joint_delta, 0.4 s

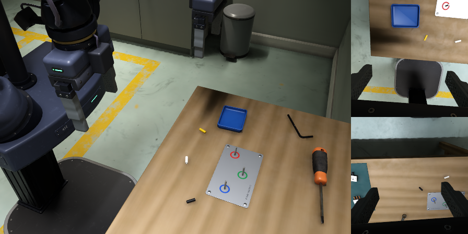R joints -8 7 7 97 -20 78 15, 409 -202 1099, 7 3 -100, -7 100 3, 93. L joints -20 29 -1 78 -19 80 23, 497 130 1069, 0 0 -100, 0 -100 0, 110. Torso joints 498. Camera 701 -540 1453, -29 68 -67, 92 39 0

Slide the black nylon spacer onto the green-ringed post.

R549549491587507230373449 L500501500501500499501500
